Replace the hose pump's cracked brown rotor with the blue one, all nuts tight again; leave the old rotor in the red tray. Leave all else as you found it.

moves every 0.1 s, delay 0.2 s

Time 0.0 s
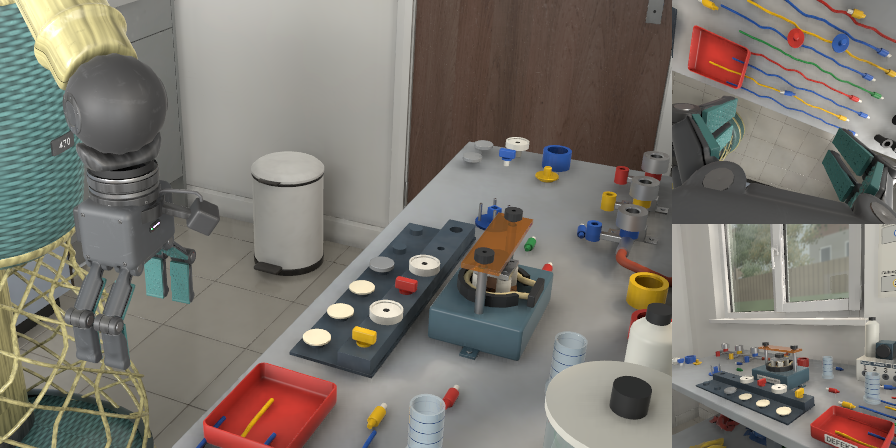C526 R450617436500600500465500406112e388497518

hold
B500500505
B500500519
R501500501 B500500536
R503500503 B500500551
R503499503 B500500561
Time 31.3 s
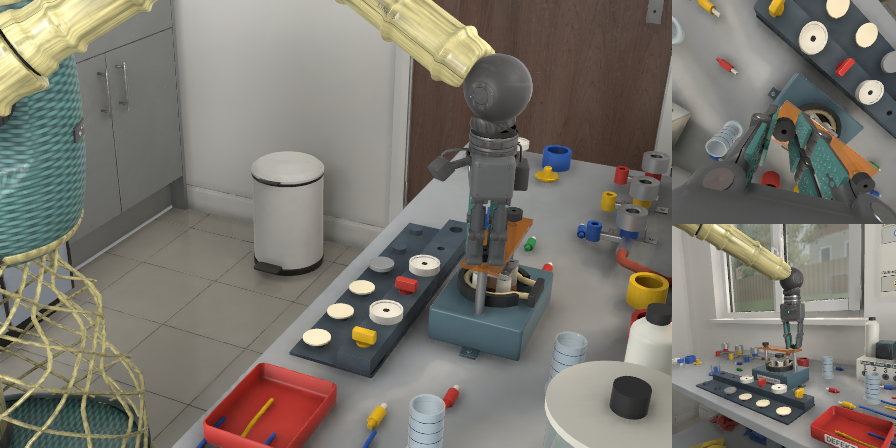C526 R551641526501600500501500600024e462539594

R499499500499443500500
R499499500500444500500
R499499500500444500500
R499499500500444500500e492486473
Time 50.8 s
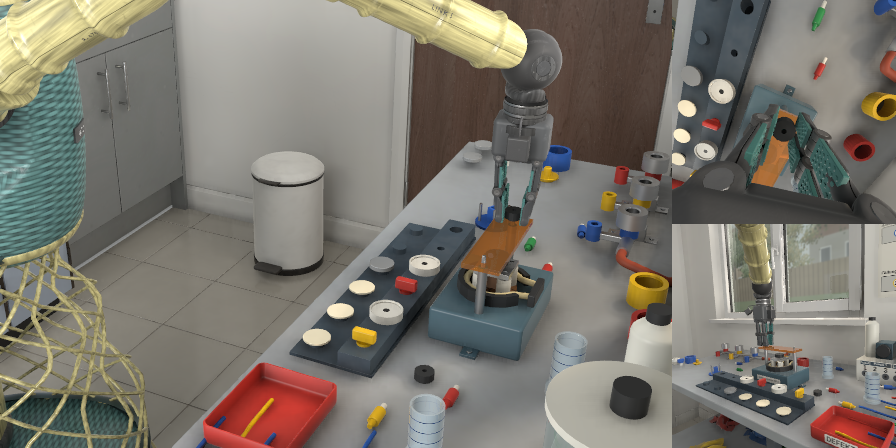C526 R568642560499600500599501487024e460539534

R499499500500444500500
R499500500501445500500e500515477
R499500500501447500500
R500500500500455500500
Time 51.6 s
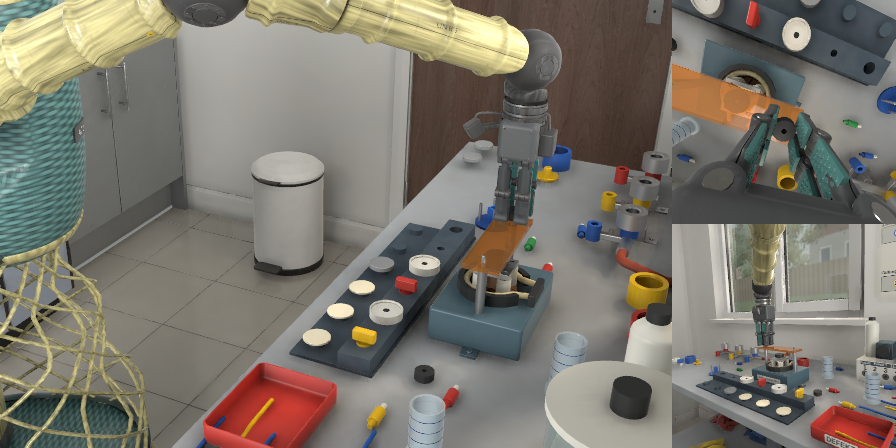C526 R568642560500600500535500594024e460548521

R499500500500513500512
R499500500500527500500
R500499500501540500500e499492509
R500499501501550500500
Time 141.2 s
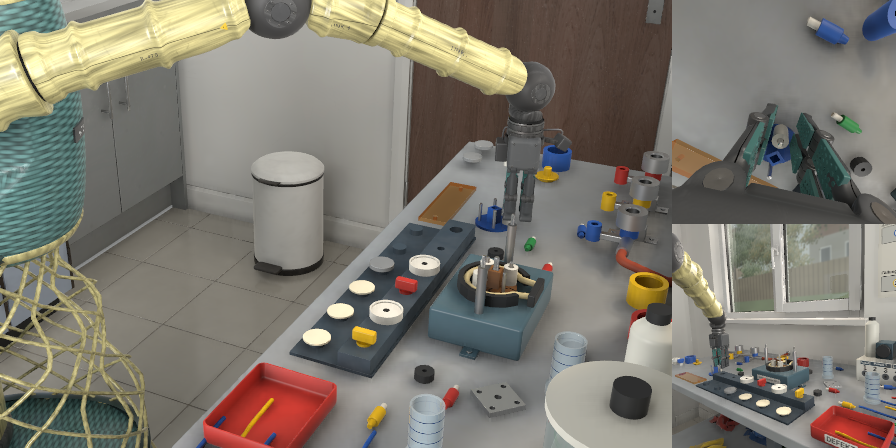C526 R584671623500600500483500402029e476569593

R498470497500507500500
R496461491500512500500
R492457481500515500500
R488460470500515501500
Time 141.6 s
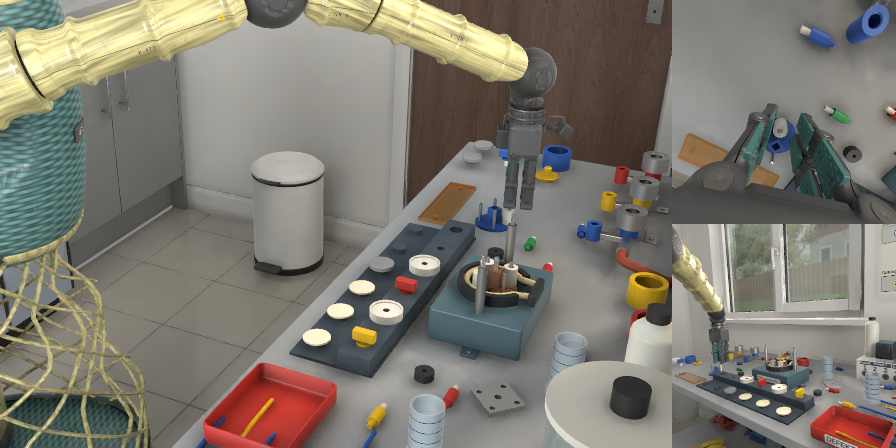C526 R584662622501600500476500403029e473561592

R484468460500515501500
R482477454500515500507
R481482451500515500500
R480484451500515501500
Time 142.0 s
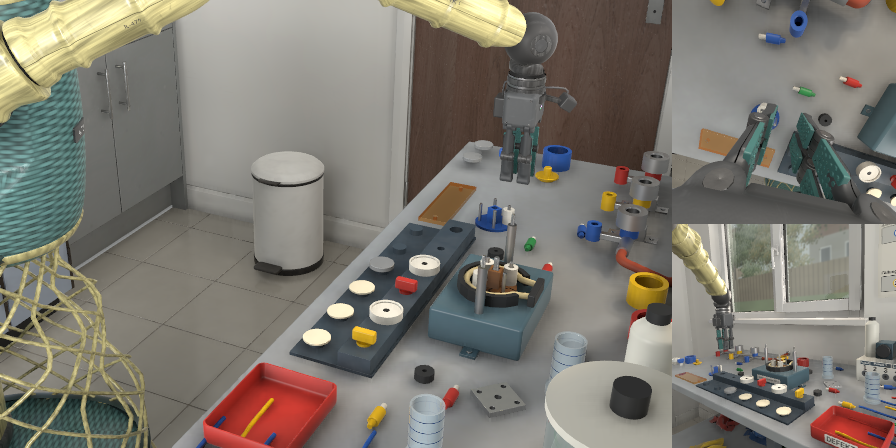C526 R578646608501600500454500411029e467544585

R480486451500515501500
R480486450500514500500
R481485450499514500500
R481486450499515501500
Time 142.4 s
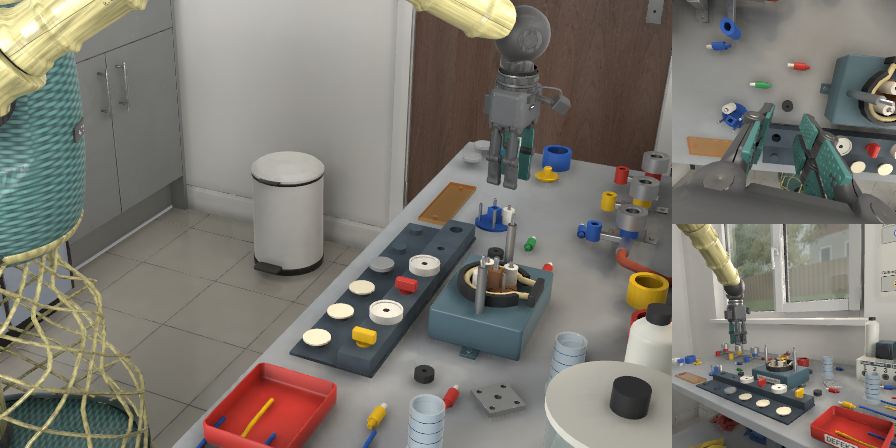C526 R570640587501600500436501424036e459530575

R481490451500515501500
R481498453500515500500
R483511458500515500500e494493483
R488524468500515501500e502503487
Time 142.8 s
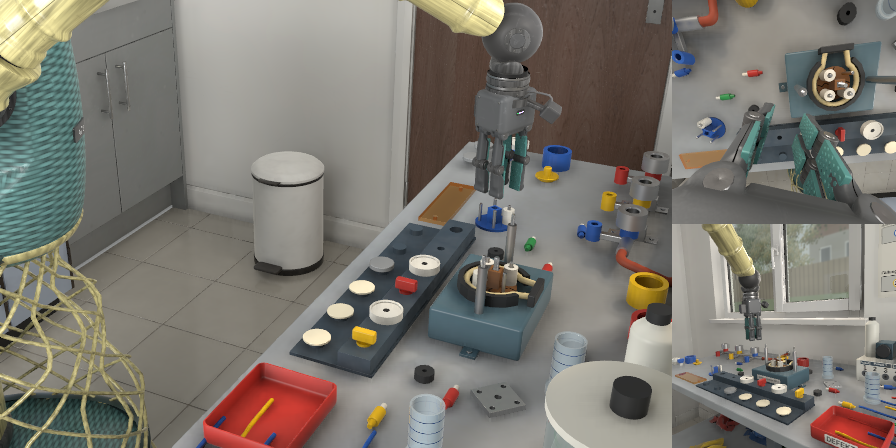C526 R562635565501600500420501440036e453522567

R493533480499515501500
R497533490499514500500
R498524497500511500500
R499513500500507500500
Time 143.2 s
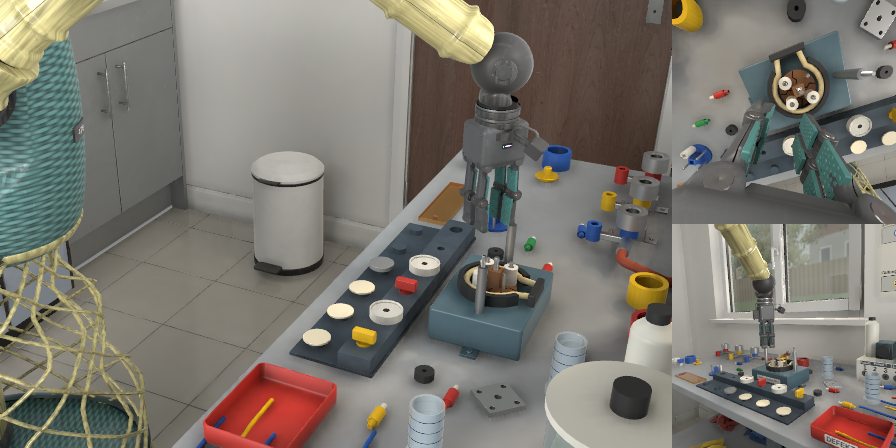C526 R557646553500600500409500459036e455525565

R499506500
R500502501
hold
hold
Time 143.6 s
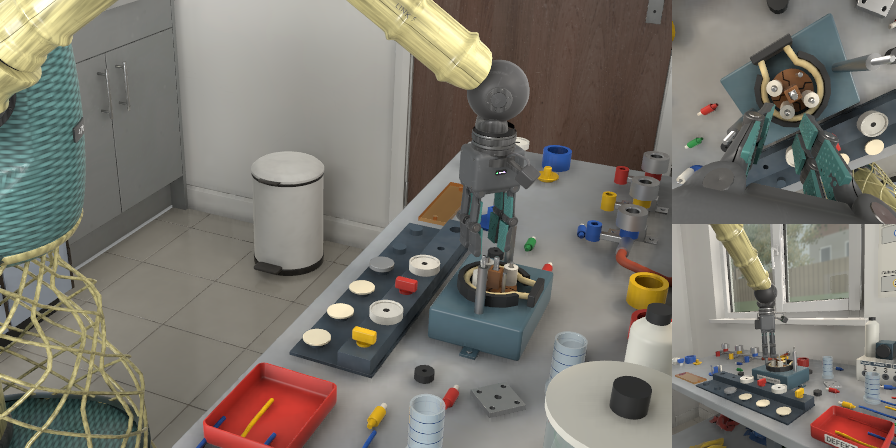C526 R557651552500600500405500467036e457527565

hold
hold
hold
R500500501
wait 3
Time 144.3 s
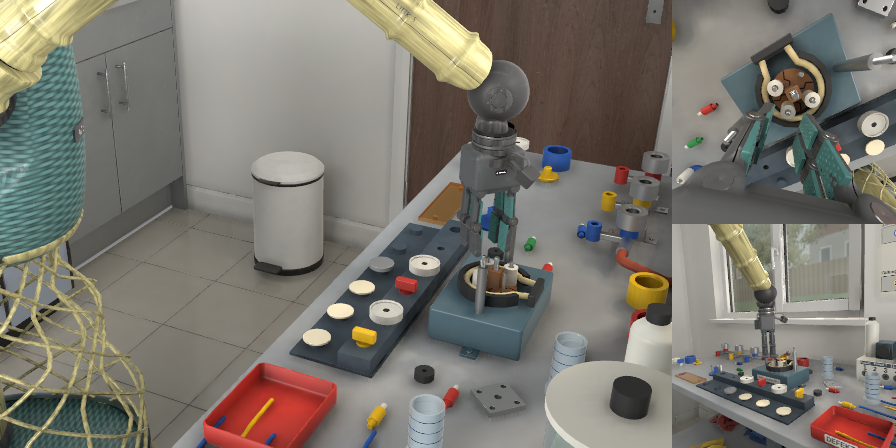C526 R557651553500600500406500467036e457527566

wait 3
R499507500500501500493
R498514500
R499516500
R500511500
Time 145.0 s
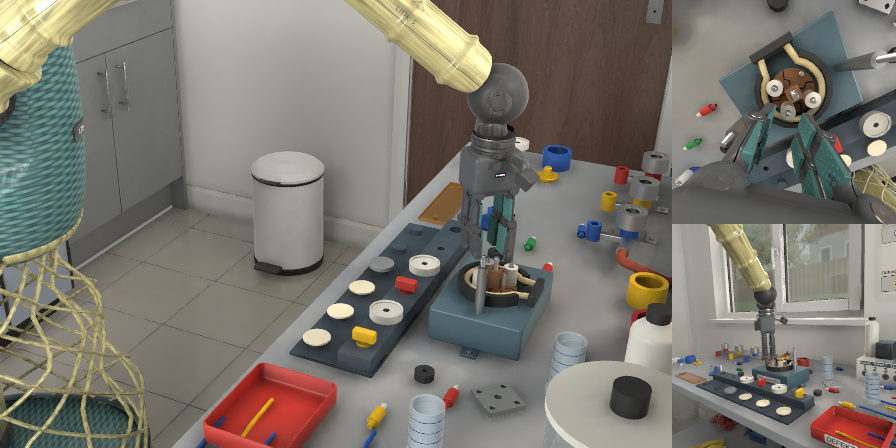C526 R556654553500600500405500468029e458528566

R500507500
R499504500
hold
hold
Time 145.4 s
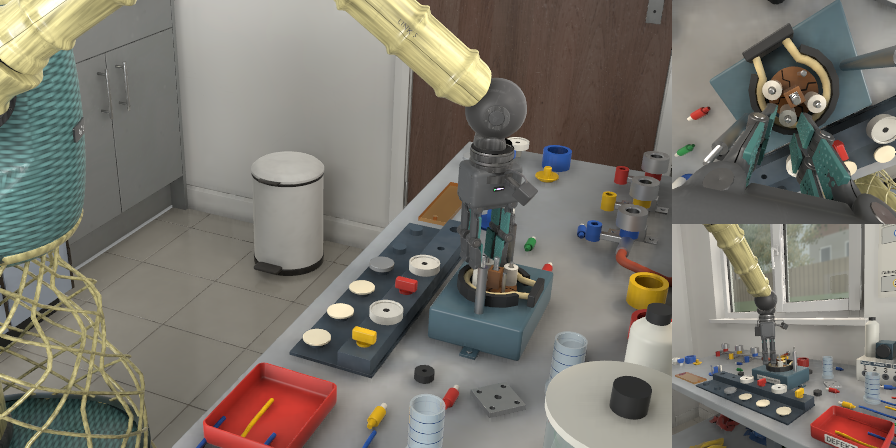C526 R556658552500600500405500468029e459530566

R500499500500500500485
hold
hold
hold
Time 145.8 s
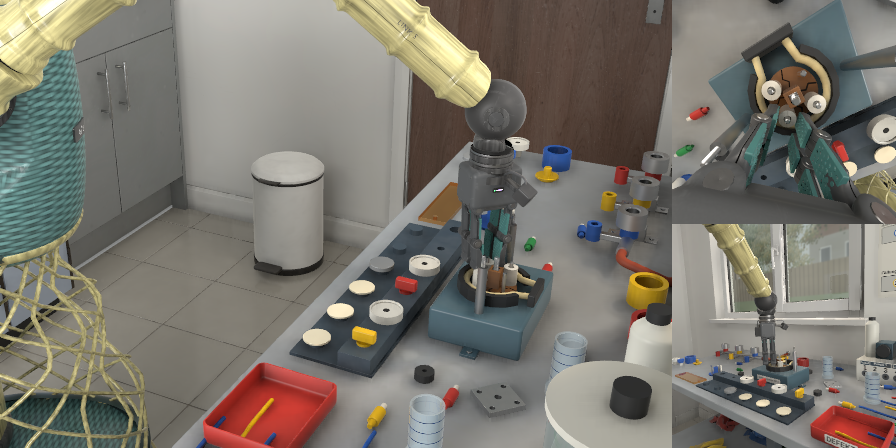C526 R556658552500600500405500468020e459530565

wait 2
R500492501
R500484501
R499476500
R499473501500499500500
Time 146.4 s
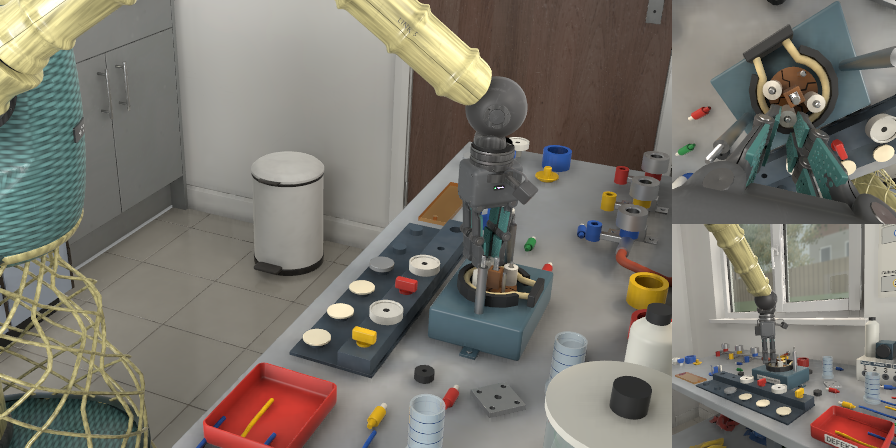C526 R556655552500600500405500468020e458528566

R501473509500493500500
R502477519500487500500
R504484533500484500500
R505491544500483500500
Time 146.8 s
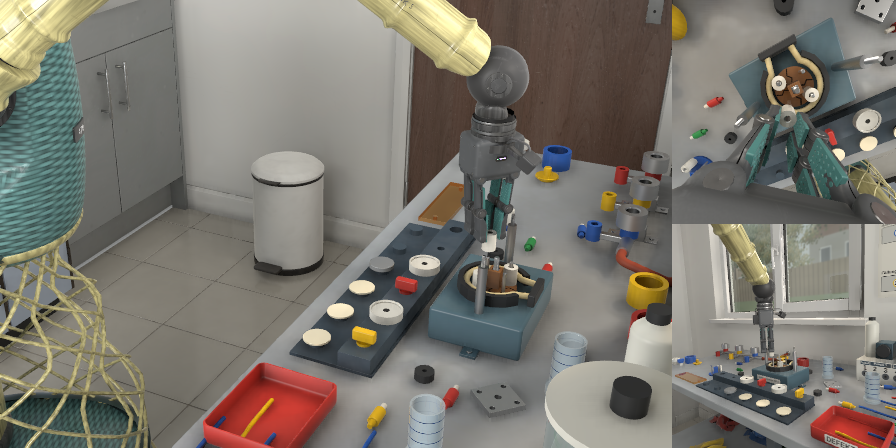C526 R557644556500600500409500459020e454523567

R506499551500483500500
R506503552500483500500
R505505552500483500500
R505504551500484500500e506509516
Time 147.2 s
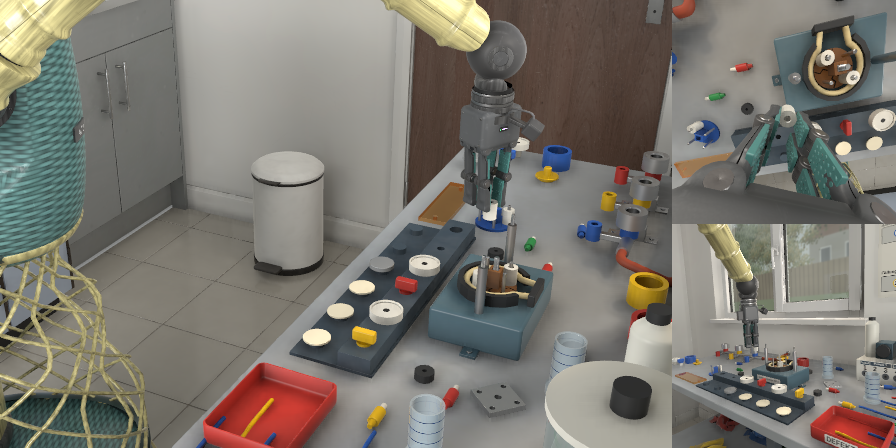C526 R559642574500600500420500440020e454523572

R506503552500484500500
R506504552501483500500
R505505551501483500500
R505506550500484500500
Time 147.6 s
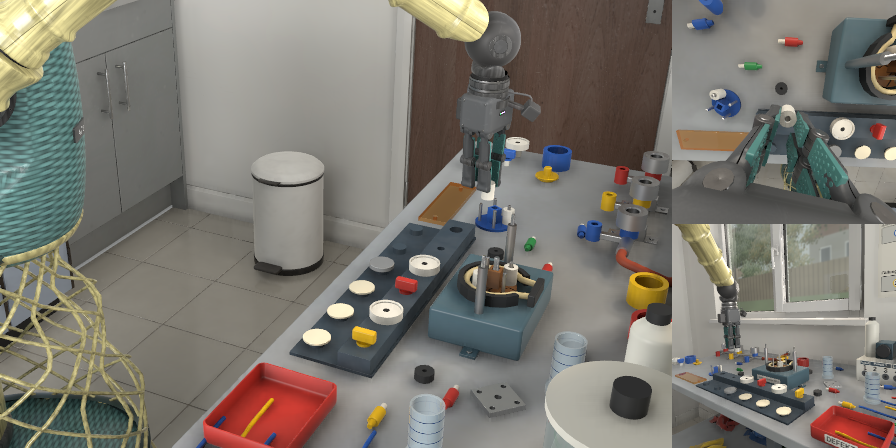C526 R562644599500600500440500420020e457529582

R505511550500484500500
R505518547500484500500
R505525535500483499500
R503529524501484499500
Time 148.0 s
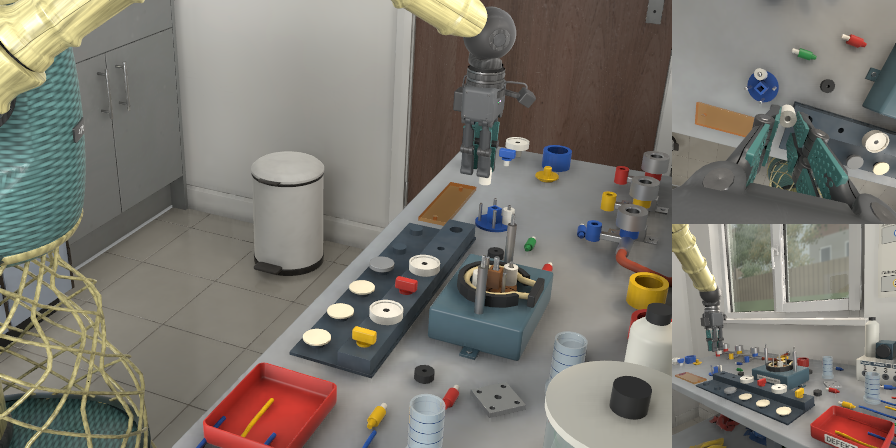C526 R564649620499600499462499408020e461536592

R501525512501487500500
R500518504501491500500
R500511500500495500500
R500505500
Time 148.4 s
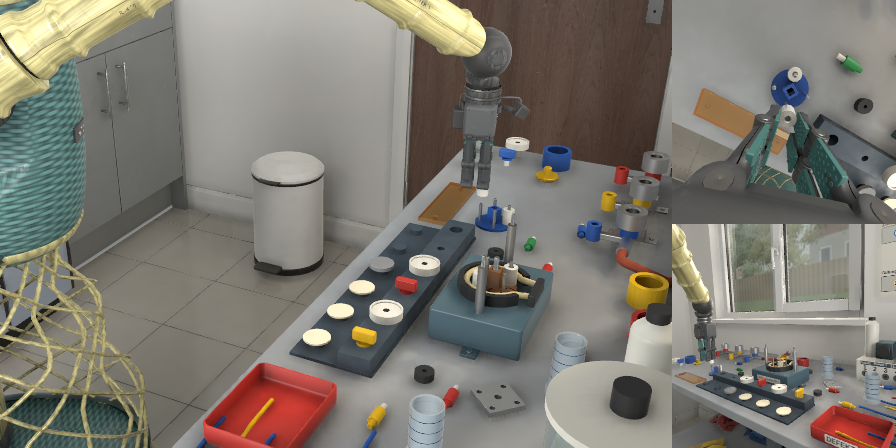C526 R565660627500600500481500402020e465544593

R500502500
hold
hold
hold
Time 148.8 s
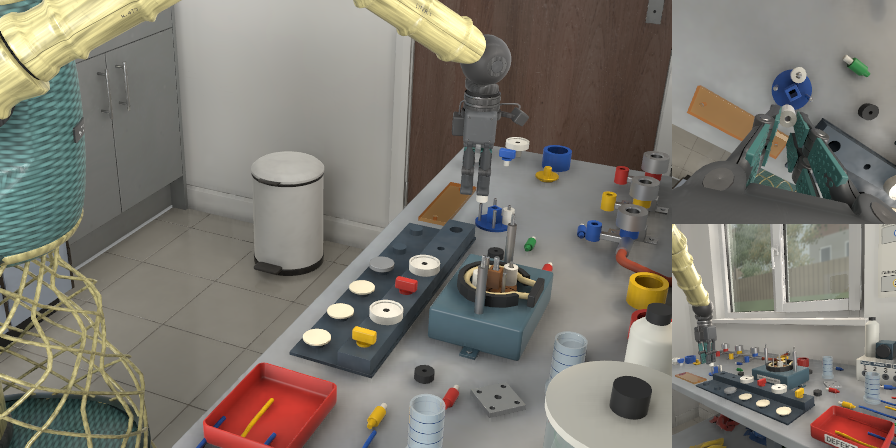C526 R565661627500600500482500402020e465545593

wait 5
R499501500500500499500
R499502500
R499504500
R499505500
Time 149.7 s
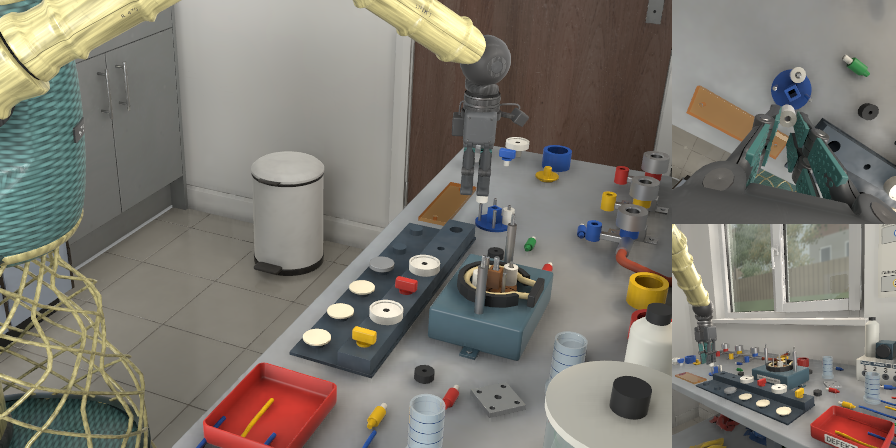C526 R564662627500600500482500402020e465544593

R500506500
R500506500
R500506500
R500505500
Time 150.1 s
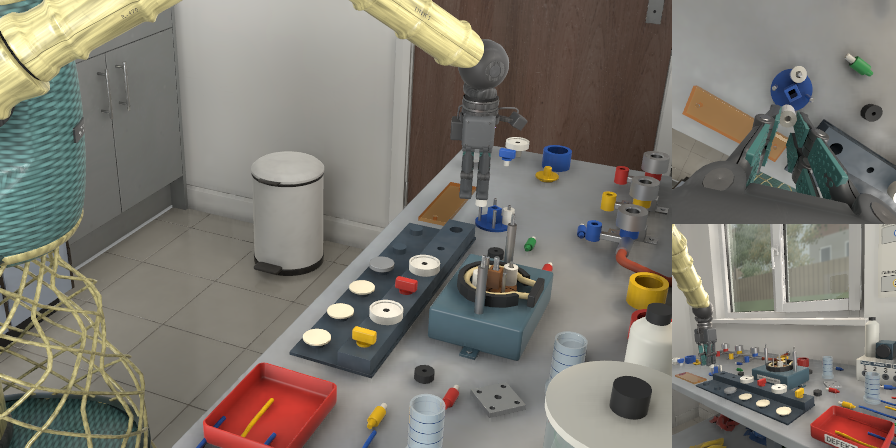C526 R564664627500600500482500402020e466545594

R500505500
R500505500
R500505500
R500505500
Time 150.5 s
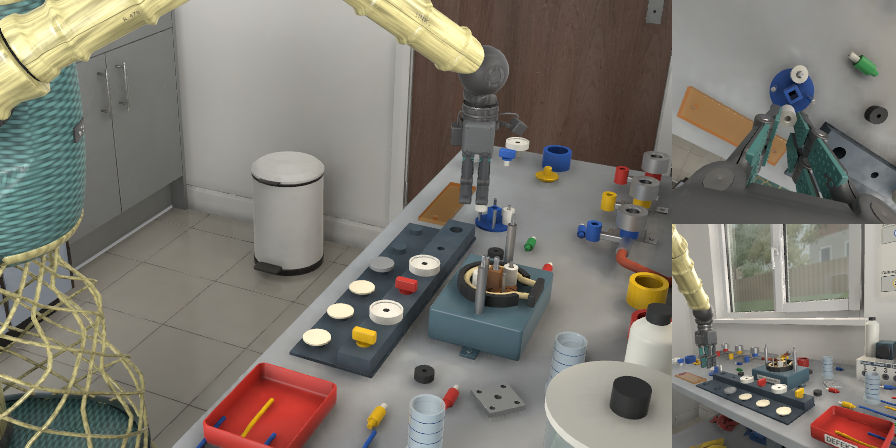C526 R564667627500600500482500402020e467547594

R499505500
R499506500
R500506501
R500506501
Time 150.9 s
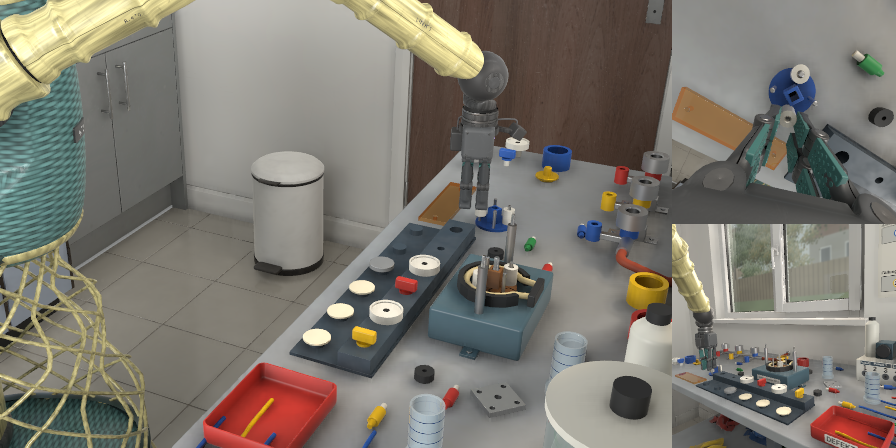C526 R564669627501600500482500402020e467548594

R500505500
R500505500
R500503500
hold
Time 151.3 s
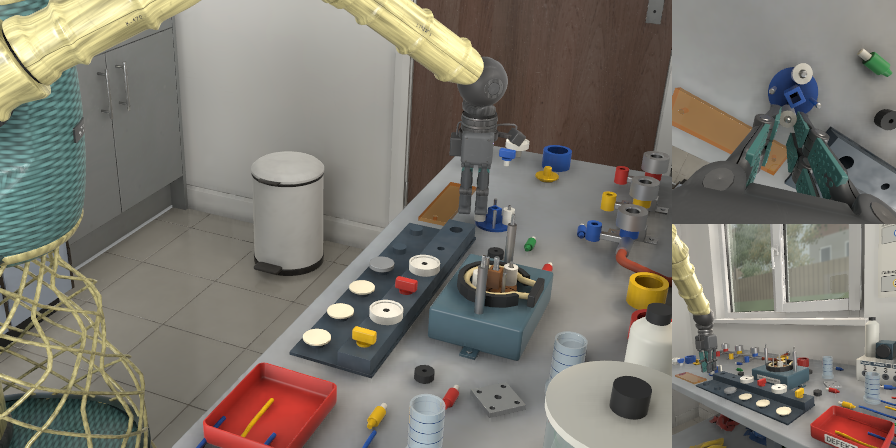C526 R564671627500600500482500402020e468549594

hold
R499502500500500500510
hold
hold
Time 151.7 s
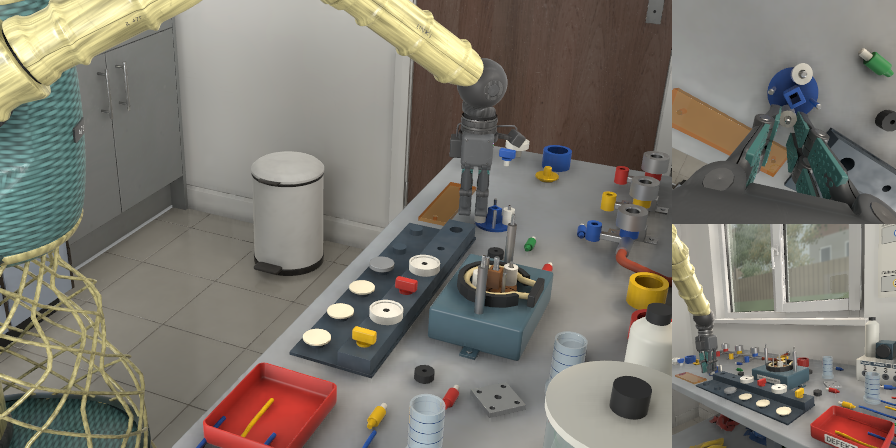C526 R564672627501600500482500402026e468549594

hold
R500497500
R500495500
R500491500
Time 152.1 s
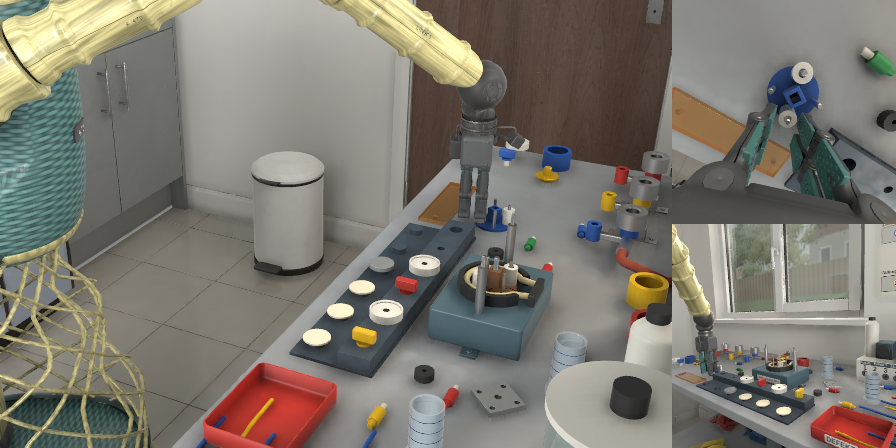C526 R564672627501600500482500402030e468549594

R500487501
R500479500500499500500
R499467499500497501500
R499456496500494500500
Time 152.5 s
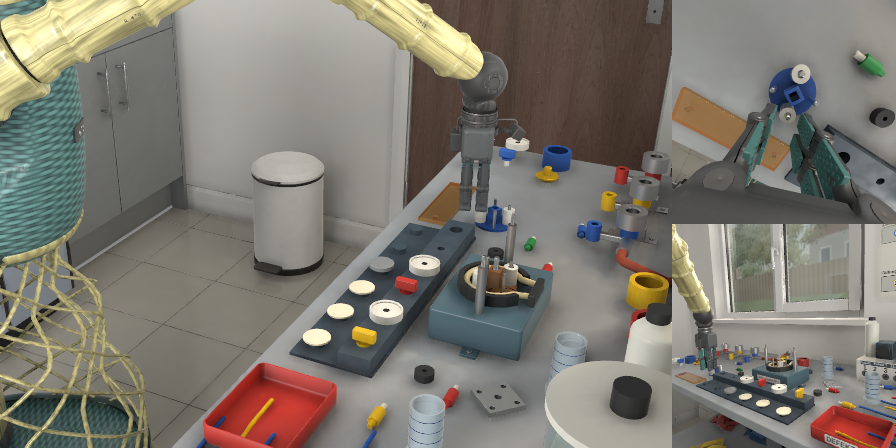C526 R564666627501600500483500401030e466546594

R500450491500493500500e489476485
R501450483500494500500
R502456473500494501500
R502465463500494501500
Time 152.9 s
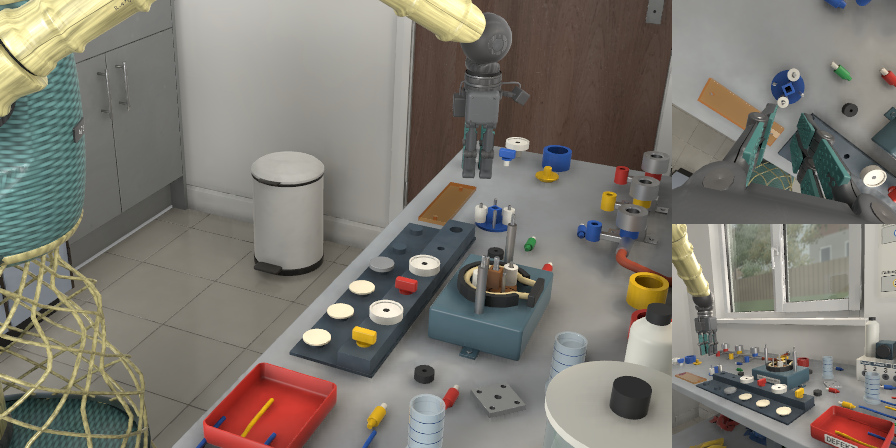C526 R565646623501600500492500400030e461536588

R503477453500494500500
R503487447500493500506
R504492444500493500500
R504495445500494500500
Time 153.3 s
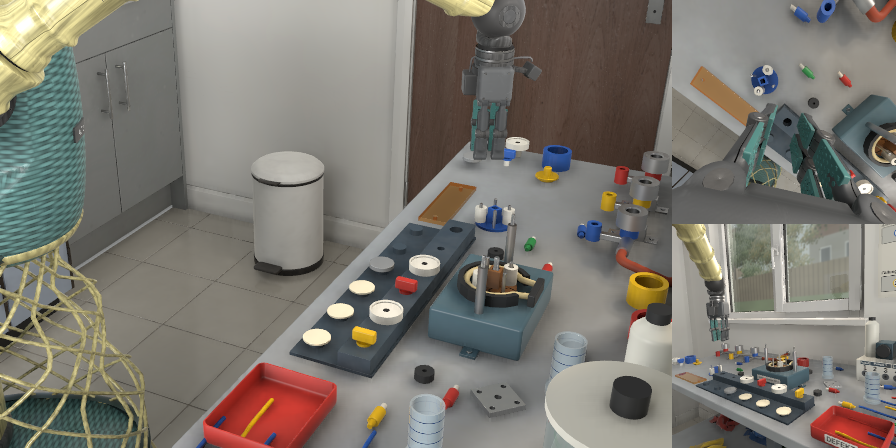C526 R566635604501600500502500400031e459529575

R503495445499494500500
R503495445499494500500
R503495445499494500500e498502463
R503497444500494500500e499504463
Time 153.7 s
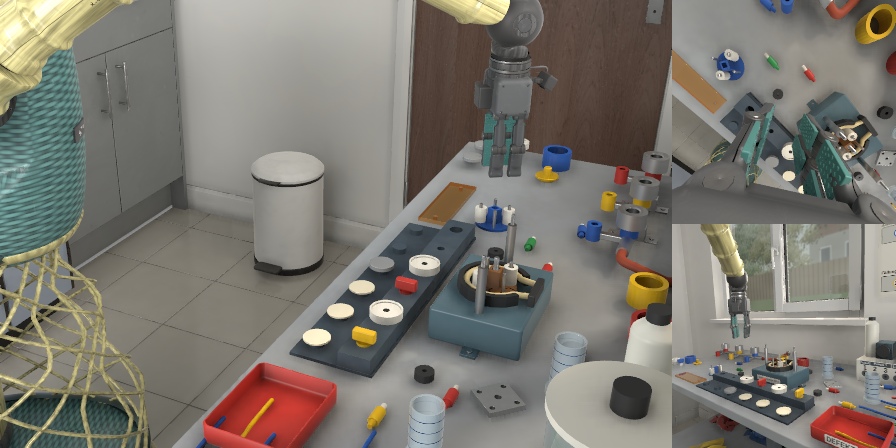C526 R567633580501600500511500401036e458528560

R503500444500494500500e499505466
R503508449499494500500e501509470
R503522457499493500500
R503533469500493500500
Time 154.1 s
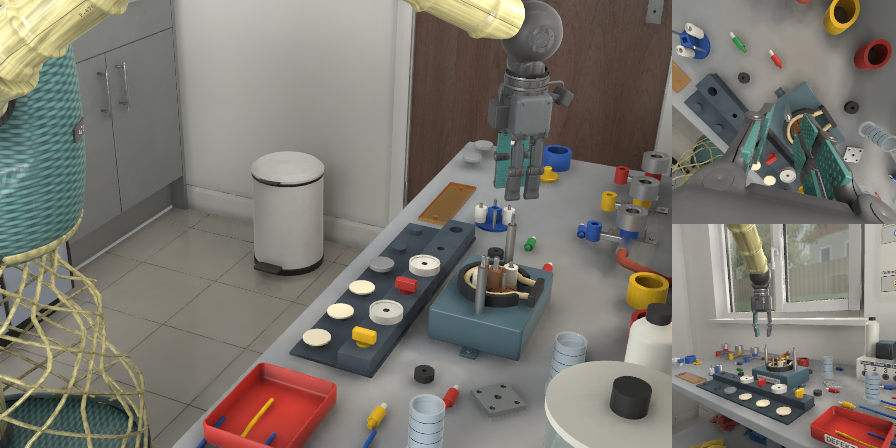C526 R569633556501600500520500402036e457531544

R502537481500494500500
R500532491499495500500
R500522498499496500500
R500512501499497500500
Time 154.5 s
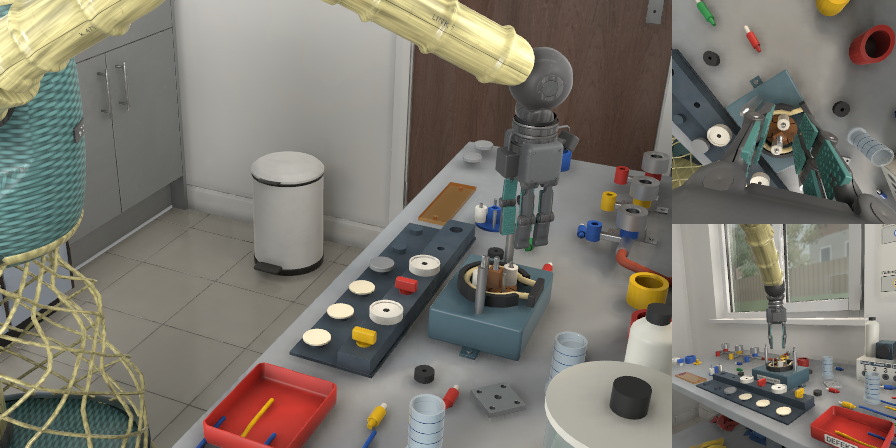C526 R570648546500600500529500404036e461539538

hold
R499500500
hold
hold
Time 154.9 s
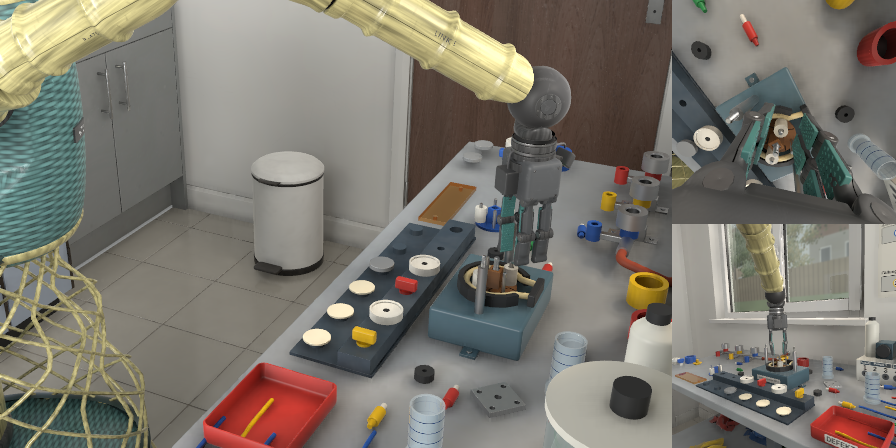C526 R570651546500600500532500405036e462540538

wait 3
R500507501501500500493
R500515501
R500516500
R500512500
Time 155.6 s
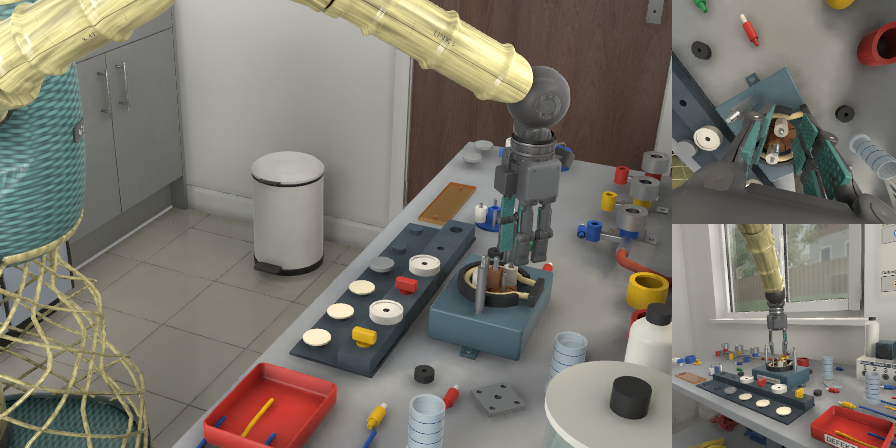C526 R569653546500600500532500405030e462542538

R500506500
R500503500
hold
R499501501500500500485
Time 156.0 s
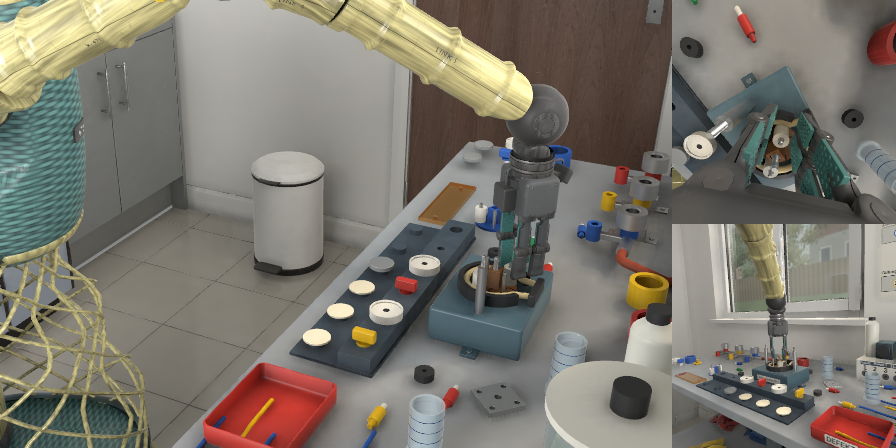C526 R570658546500600501532501405029e464544538

hold
R500499500
hold
hold
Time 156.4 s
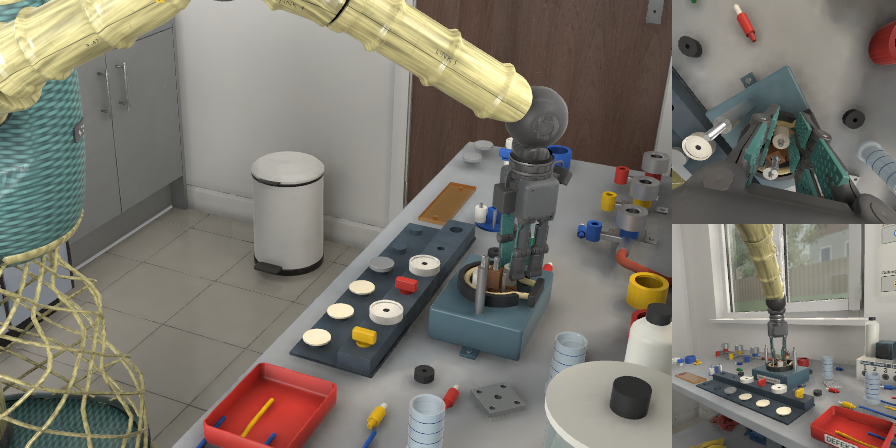C526 R569658546500600501532501405020e464544538

hold
R500492501
R499483501
R499475501
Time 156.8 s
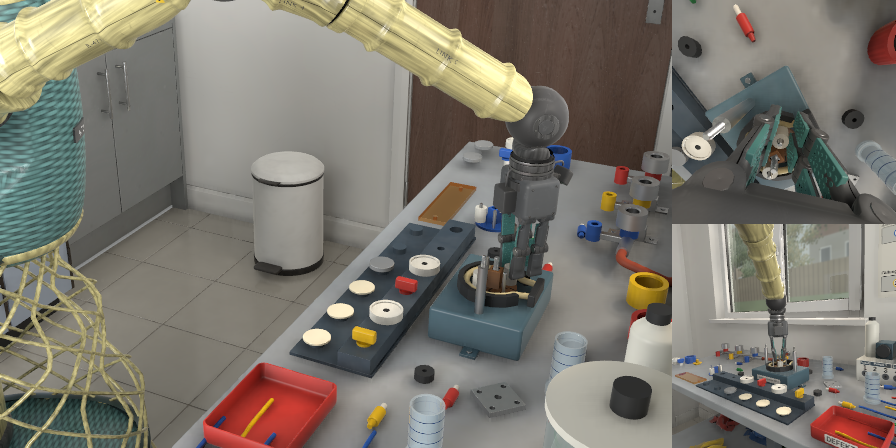C526 R570657546500600501532501405020e463543538

R499471501499499500500
R500466504499494500500
R501462509500489500500
R501464521500487500500
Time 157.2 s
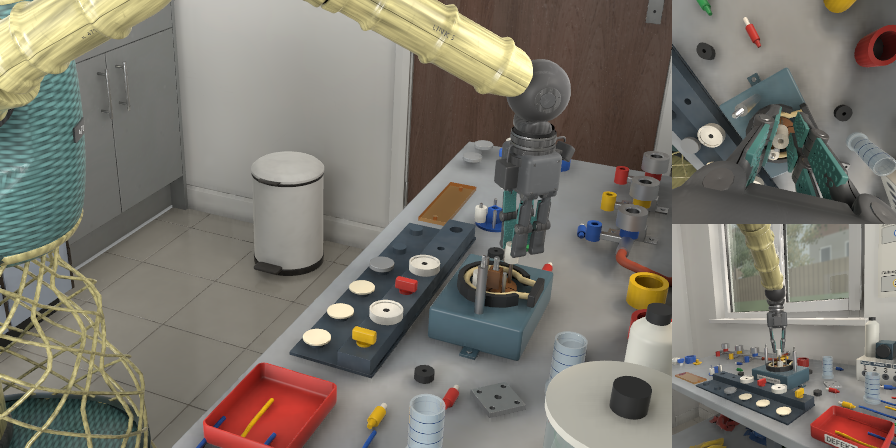C526 R569647547500600500533500406020e461539538

R502469534500487500500
R503481546500486500500e502496517
R504492552500486500500e506501520
R504500554500487500500e508504524
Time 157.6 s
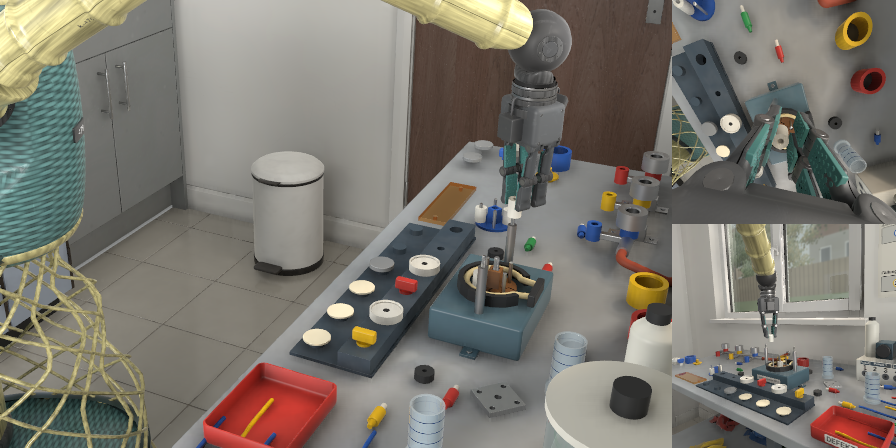C526 R570632560501600500554500416020e458533543

R504502555500487500500e509506526
R503503556500487500500
R504503555500487500500
R504503555500486500500
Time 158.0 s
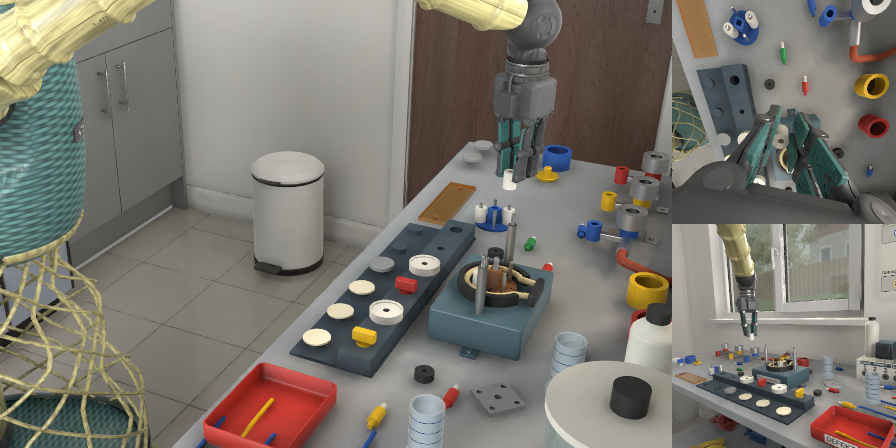C526 R572632584500600500569499428020e462535554

R504504555500486500500
R504503555501487500500
R503504554501487500500
R503509553500487499500
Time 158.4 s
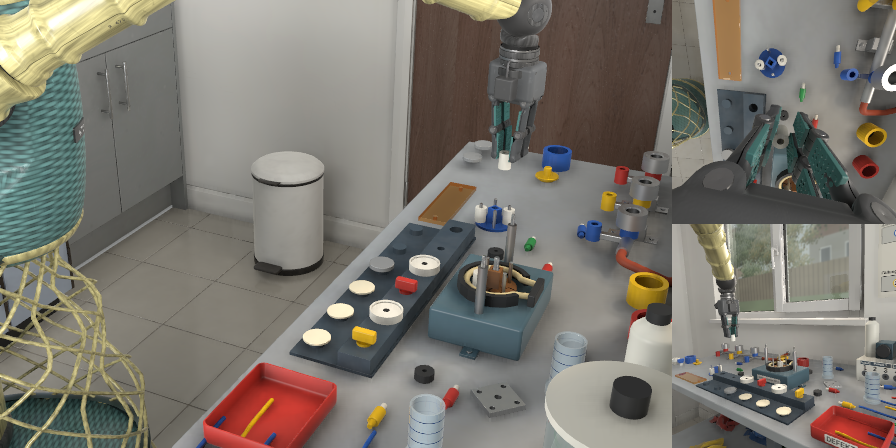C526 R574634608500600500582500443020e466541568

R504515550500487499500
R503528543500486500500
R503538532500486500500
R502543520501487500500e512528508
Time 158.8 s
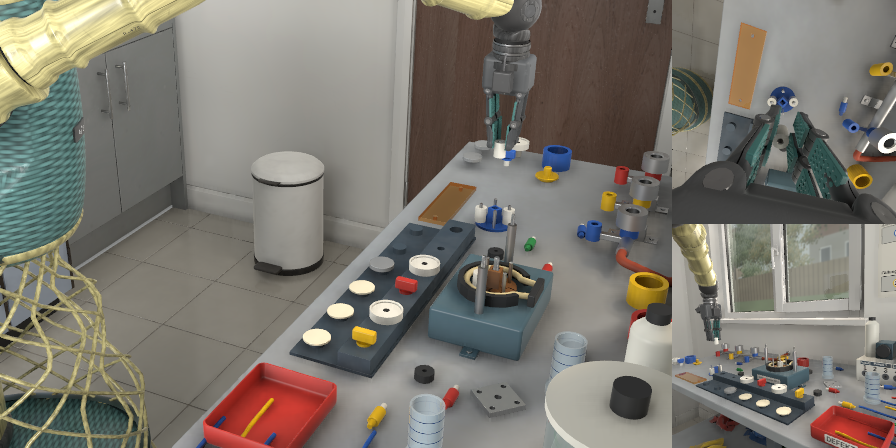C526 R575641629500600499592500462020e470550581

R501541512501488500500e509525501
R501532504500490499500e507518499
R500522502500492499500
R500511500
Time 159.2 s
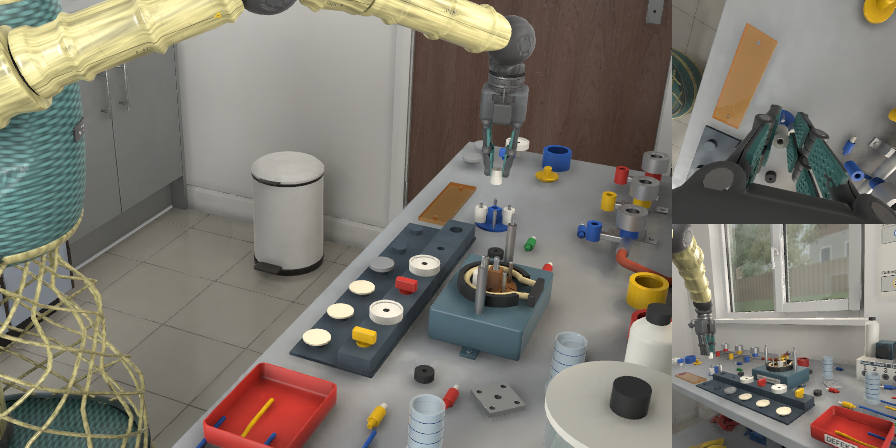C526 R576658635500600500598500479020e475561584

R499506500500499500500
hold
hold
hold
